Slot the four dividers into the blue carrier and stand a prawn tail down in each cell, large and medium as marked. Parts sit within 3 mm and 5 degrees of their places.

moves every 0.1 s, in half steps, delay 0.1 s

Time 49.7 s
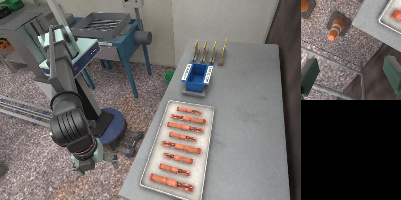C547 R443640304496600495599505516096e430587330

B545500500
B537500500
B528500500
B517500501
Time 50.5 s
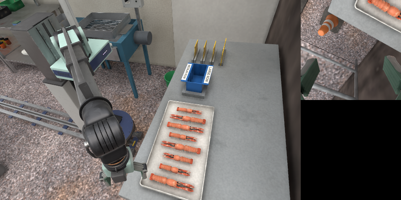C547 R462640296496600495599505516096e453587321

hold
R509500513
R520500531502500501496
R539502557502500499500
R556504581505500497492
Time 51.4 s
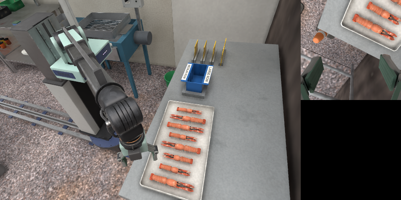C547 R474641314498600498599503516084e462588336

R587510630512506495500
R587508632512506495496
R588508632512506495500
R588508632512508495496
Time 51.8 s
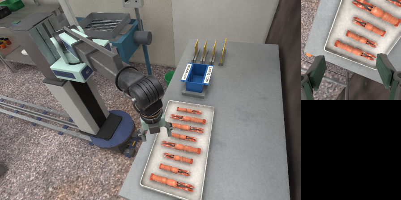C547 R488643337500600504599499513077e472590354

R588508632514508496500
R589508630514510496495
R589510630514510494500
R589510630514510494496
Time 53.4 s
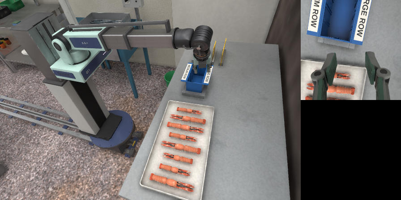C547 R545648427513593535599492485044e515598419

R588508632517512499500
R588508632515512498496
R587508630515512500500
R587508630515512500496
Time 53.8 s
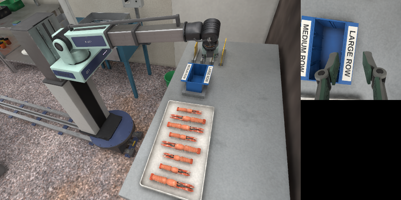C547 R559650450516589542597494477037e526601434

R589508630515510500500
R587508630513510500496
R587508632511508499500
R585512629511506499497
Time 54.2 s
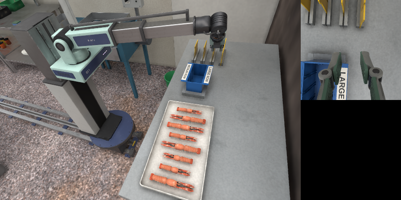C547 R573651472518586548595497470029e539604451

R577520621511506499500
R568530603508506500500
R548536577508506500500
R531534551506506502500
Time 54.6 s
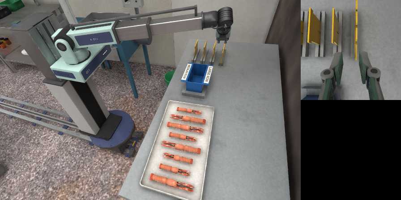C547 R586654493520583552594498467026e550608467

R515524527
hold
hold
hold
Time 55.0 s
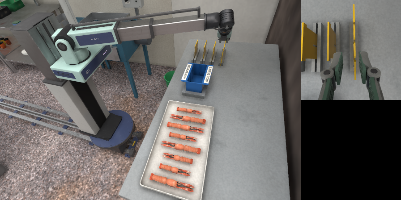C547 R590659500520582553593500464026e553613473

hold
R507512506
R513524514
R520542525500502500500
R526554533
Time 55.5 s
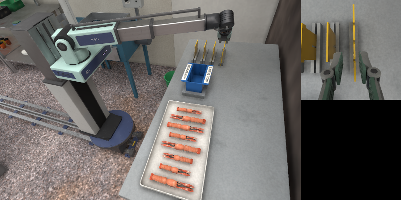C547 R590660501520582553593500464026e554614473

R525558536
R522560538
R517554534
R512546529
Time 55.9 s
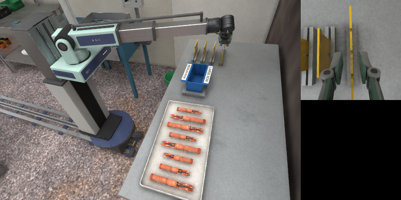C547 R594670507521582553593500463026e558623479

R509530519
R503518511
hold
hold
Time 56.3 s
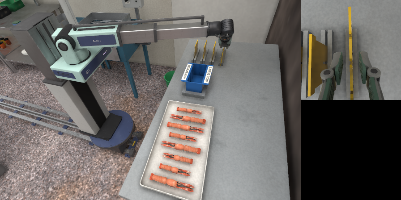C547 R596676511521582553593500463026e559628482

R500500500500500500474
hold
hold
hold
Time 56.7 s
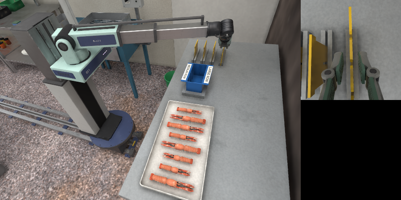C547 R596676511521582553593500463016e559628482

hold
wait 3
R500484500
R501466498
R499436498
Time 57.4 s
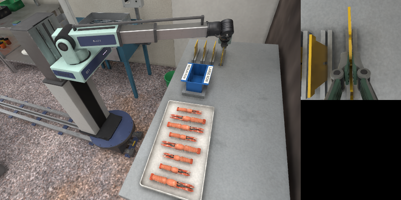C547 R596676511521582553593500463003e559628482

R493414494
R476400476
R457396454
R433408430
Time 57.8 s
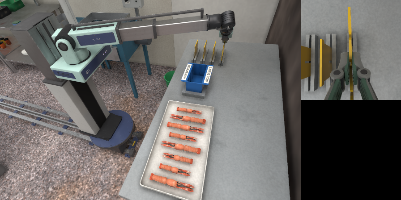C547 R595663510521582553593500463003e558617481

R420420416
R410432407
R407440404
R404450401
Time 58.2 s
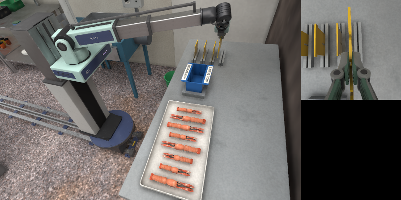C547 R583649497521582553593500463003e546604470

R402464400
R401480398
R399494397
R399508396
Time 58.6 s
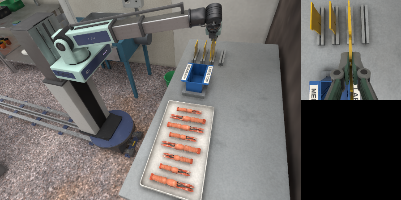C547 R567642479521582553593500463003e531598455

R403520399
R412532408
R425538422
R445540444
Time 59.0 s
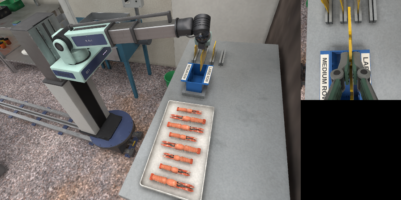C547 R551644462521582553593500463003e516600439

R466536465
R484526483
hold
hold
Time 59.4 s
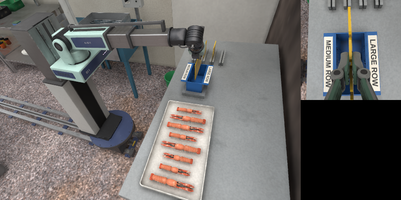C547 R544650454521582553593500463003e509606433

hold
R500500500
hold
R499506502
R499516504
R499526504
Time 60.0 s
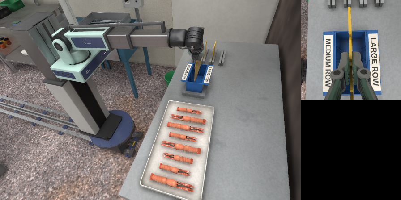C547 R544651454521582553593500463003e509606433

R499536502
R500544500
R500550500
R500556500
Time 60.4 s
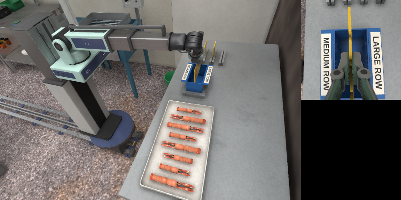C547 R544657454521582553593500463003e509611433

R498564499
R498568499
R500566500
R500556500
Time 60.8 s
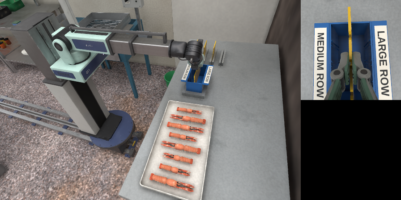C547 R544668454521582553593500463003e509620433

R500542500
R500528500
hold
hold
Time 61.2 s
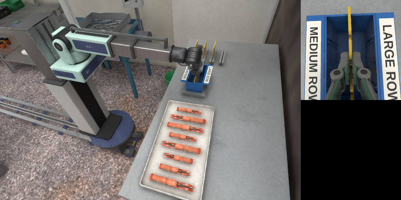C547 R544675454521582553593500463003e509627433

hold
R500502500499500502518
hold
hold
R500500500
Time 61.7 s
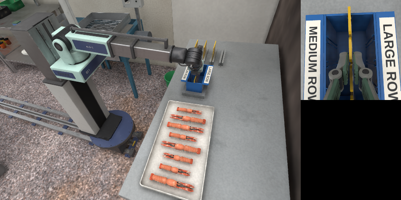C547 R544675454520582553593501463016e509627433

hold
hold
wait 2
R497486495
R496468491
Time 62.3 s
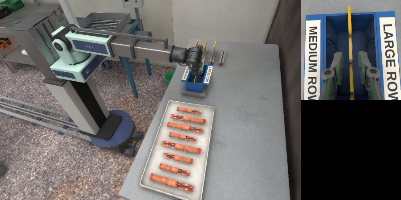C547 R544675454520582553593501463024e509627433

R500444494
R511432505
R534442541
R559460578
